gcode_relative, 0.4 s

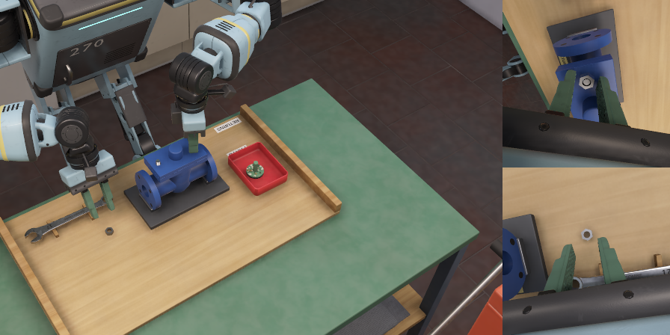R 529 -231 80, 39 2 -92, 4 -100 0, 30. L 530 7 165, 0 1 -100, 90 -44 -1, 27. Base. Camera 1468 -558 1341, -52 41 -75, 57 82 5

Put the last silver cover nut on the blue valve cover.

T2 G91 G1 X0.0 Y-0.2 Z0.4 A0.0 B-0.1 C0.8 S0.3
